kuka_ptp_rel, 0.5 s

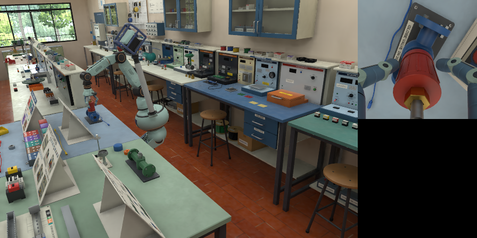R joints -31 11 94 -6 67 18, 399 235 994, -1 0 -100, 96 27 -1, 61, tips 0 -38 147, 33 20 147, -34 19 146. Torso joints 168. Base. Camera 17 2607 1723, -14 -92 -37, -98 17 -5

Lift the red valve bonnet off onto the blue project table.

PTP_REL {A1 0.13, A2 -0.03, A3 0.05, A4 0.33, A5 -0.12, A6 59.49}
GRIP(61.4)
